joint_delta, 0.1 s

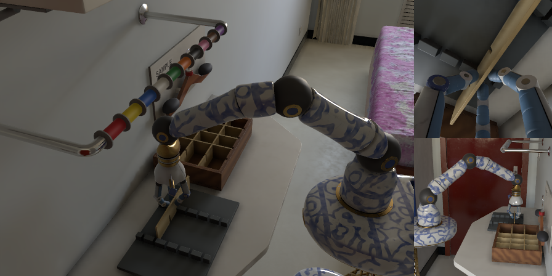R joints -20 48 -23 74 19 61 8, 622 69 67, 1 1 -100, 97 -23 0, 16, tips 0 -16 146, 15 9 146, -13 8 147. Torso joints 530. Base. Camera 413 858 873, 10 -81 -58, -99 -12 -1

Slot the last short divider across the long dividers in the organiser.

R500501501501500497500492t500504500i497499500m505497500 B500500500
